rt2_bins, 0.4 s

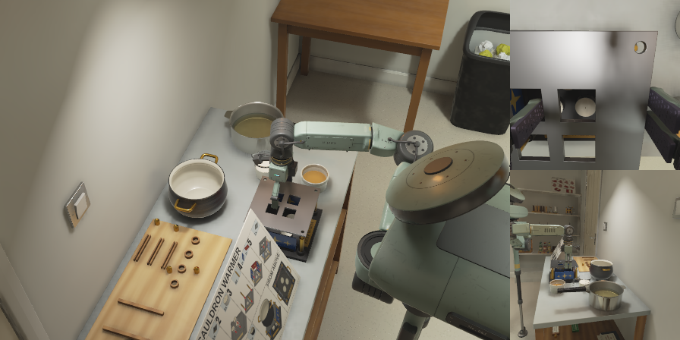R 620 -197 116, 0 -1 -100, 22 -97 1, 103. Base. Camera 46 905 1506, 36 -59 -72, -86 -51 -1

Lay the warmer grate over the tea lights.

0 128 129 122 132 128 126 64 128 128 128
